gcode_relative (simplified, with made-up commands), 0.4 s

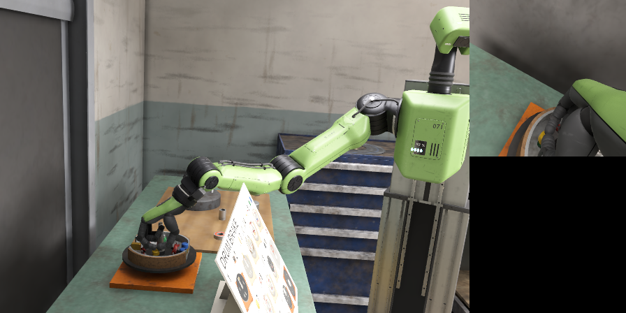R 668 -503 903, 13 7 -99, 50 -86 0, 0, tips 17 37 106, 19 52 107, 6 43 74, -10 40 66. Base. Camera 1442 153 1380, -84 -49 -22, -51 86 6

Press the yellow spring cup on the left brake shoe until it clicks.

G91 G1 X-2.2 Y2.1 Z-10.4 A-0.1 B-0.1 C0.3 S0.3
M100 (thumb) -0.1 2.2 -0.3
M100 (ring) 1.0 0.0 0.2
